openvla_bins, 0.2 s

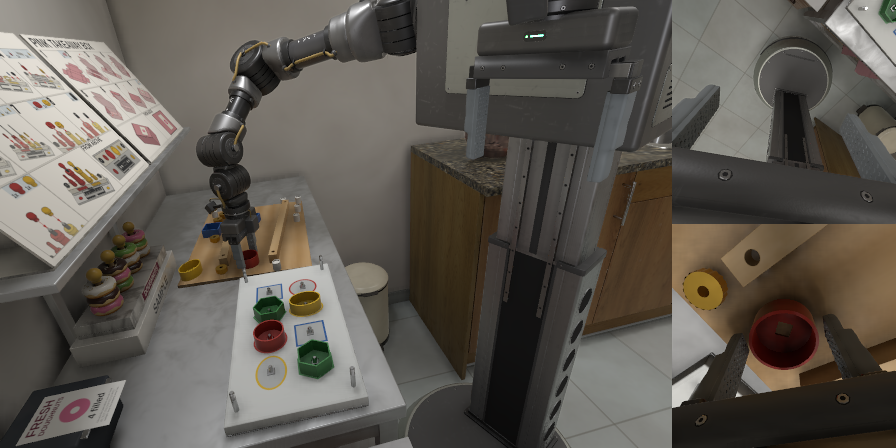R -236 85 954, 9 90 44, 20 -44 87, 69. L 193 -68 356, 8 90 44, -61 -30 73, 110. Base. Camera 506, -8 -90 -44

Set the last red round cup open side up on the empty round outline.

128 129 128 128 127 127 122 128 128 128 128 128 128 255 128 128 128
